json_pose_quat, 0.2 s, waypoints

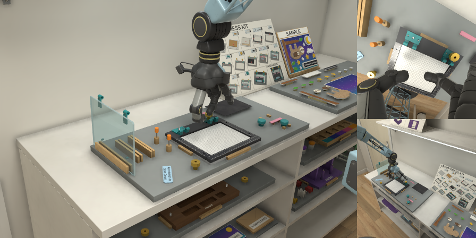R 644 300 951, 0 0 -100, 61 -79 1, 33, tips 0 -30 158, 30 125 157, 0 27 160, -30 124 157. Base. Camera -283 802 1439, 83 -37 -43, -39 -92 3
{"arm": {"position": [0.644, 0.300, 0.951], "rotation": [0.002, 0.946, 0.324, 0.002], "gripper": 0.033, "thumb": [0.000, -0.030, 0.158], "index": [0.030, 0.125, 0.157], "middle": [0.000, 0.027, 0.160], "ring": [-0.030, 0.124, 0.157]}, "base": [0.000, 0.000, 0.000]}

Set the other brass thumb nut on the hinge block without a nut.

{"arm": {"position": [0.616, 0.320, 0.951], "rotation": [-0.001, 0.858, 0.513, -0.001], "gripper": 0.034, "index": [0.030, 0.124, 0.157]}}
